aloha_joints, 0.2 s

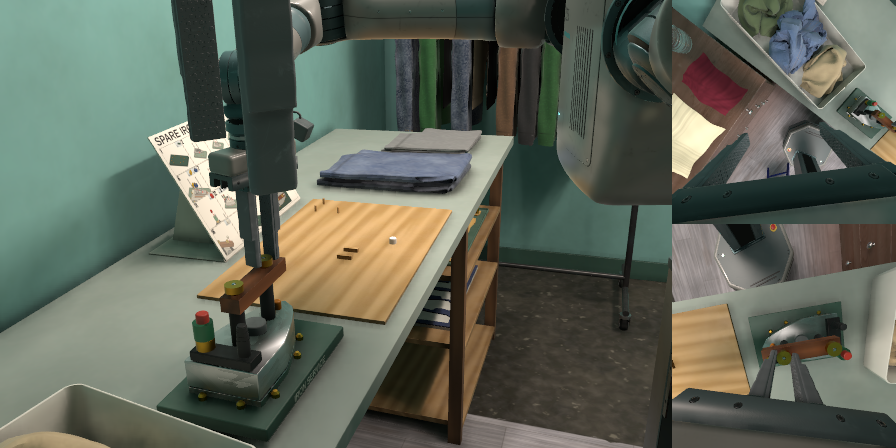R joints 92 19 -101 104 -91 79 -62, 553 -20 179, 0 0 -100, 55 83 0, 26. L joints 136 74 -106 110 -68 112 -112, 443 480 470, 0 0 -100, 50 -86 0, 128. Torso joints 780. Base. Camera 337 871 565, 11 -93 -35, -99 -10 -4
[2.367, 1.300, -1.846, 1.918, -1.195, 1.957, -1.951, 1.00, 1.601, 0.332, -1.762, 1.811, -1.591, 1.383, -1.075, 0.20, 0.780, 0.000, 0.000, 0.000]

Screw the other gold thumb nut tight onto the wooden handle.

[2.361, 1.305, -1.850, 1.925, -1.201, 1.948, -1.952, 1.00, 1.590, 0.327, -1.759, 1.799, -1.592, 1.388, -0.445, 0.14, 0.785, 0.000, 0.000, 0.000]
